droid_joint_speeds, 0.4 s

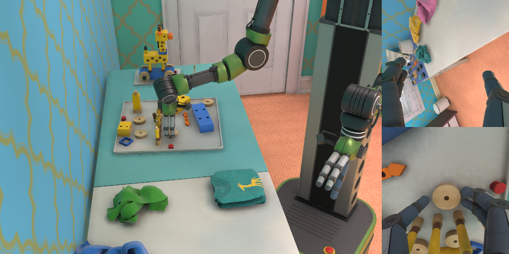R joints 33 10 74 -36 -100 -67, 385 -499 29, 0 0 -100, 85 53 0, 54, tips 0 -36 146, 12 35 147, -12 35 147. L joints 0 6 112 0 -109 0, 600 221 247, 75 0 -66, -66 0 -75, 126, tips 0 75 145, 12 -74 147, -12 -74 147. Torso joints 692. Base. Camera 1478 479 1029, -65 -52 -56, -61 79 -4

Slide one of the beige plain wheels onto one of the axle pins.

[0.00, 0.01, -0.03, 0.00, 0.02, 0.02, 0.77, 0.000, 0.013, -0.001, 0.000, -0.014, -0.001, 0.000, -0.014, -0.001, 0.00, 0.00, 0.00, 0.00, 0.00, 0.00, 0.00, 0.000, 0.000, 0.000, 0.000, 0.000, 0.000, 0.000, 0.000, 0.000, 0.000, 0.000, 0.000, 0.000]
